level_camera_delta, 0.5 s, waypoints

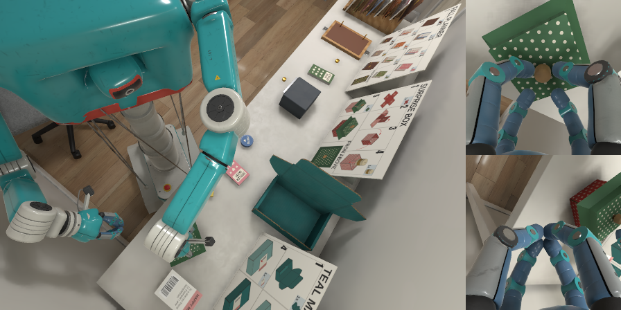R -278 745 47, 51 86 0, 61 -37 -70, 4, tips 0 -9 123, 9 0 124, 0 9 124, -9 0 124. L -95 749 8, 0 100 0, 69 -1 -72, 29, tips 0 21 122, 21 0 123, 0 -21 122, -21 0 123. Base. Camera 856, 7 93 35, 100 -8 0

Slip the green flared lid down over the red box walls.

R500500500500500500499t500500500i499500500m500499500r501500500 L500432500500500500507t500504501i503500500m500497501r496500500 B500500500
